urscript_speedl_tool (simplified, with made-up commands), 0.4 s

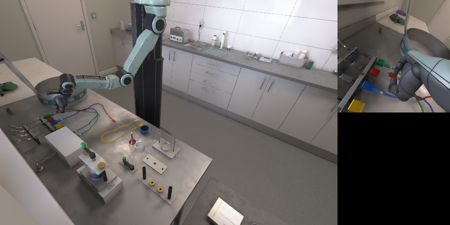R -659 678 850, -6 97 -26, -75 13 65, 0, tips 23 43 127, 25 68 129, 8 54 76, -13 51 67. Base. Camera 745, 4 59 80, 100 -7 0

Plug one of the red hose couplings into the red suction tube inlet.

speedl(in_tool([0.000, 0.007, 0.061, -0.01, -0.32, 0.09]), a=5)
rq_move(254)
set_thumb([0.000, 0.000, 0.000])
set_index([0.000, 0.000, 0.000])
set_middle([0.000, 0.000, 0.000])
set_ring([0.000, 0.000, 0.000])
set_base([0.000, 0.000, 0.000])
